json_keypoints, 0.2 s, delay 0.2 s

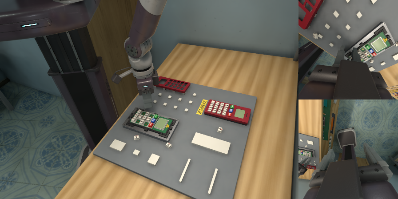R 341 -76 287, 0 0 -100, 0 -100 0, 94. L 157 355 59, 0 -1 -100, 99 13 0, 25. Base. Camera 716 427 572, -74 -9 -67, -1 99 -12
{"right": {"points": [341.7, -76.3, 406.8, 341.4, -19.4, 286.7, 341.5, -133.4, 286.8]}, "left": {"points": [157.2, 355.9, 178.5, 179.7, 357.9, 58.5, 134.9, 352.1, 58.5]}, "base": [0.0, 0.0, 0.000]}

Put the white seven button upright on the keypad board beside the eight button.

{"right": {"points": [341.1, -76.3, 406.9, 341.0, -19.4, 286.9, 341.0, -133.4, 287.0]}, "left": {"points": [96.0, 356.9, 178.9, 107.9, 375.4, 58.8, 83.0, 337.7, 59.0]}}
